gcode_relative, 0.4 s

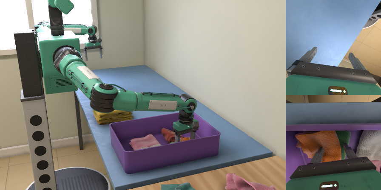R 524 -636 45, 0 1 -100, -99 -16 0, 69. L 329 508 234, 0 0 -100, -97 -24 0, 110. Base. Camera -58 -1732 740, 31 89 -34, 94 -33 -2

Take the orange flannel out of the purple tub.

T1 G91 G1 X5.6 Y1.0 Z0.9 A-0.1 B-0.3 C0.1 S54.1
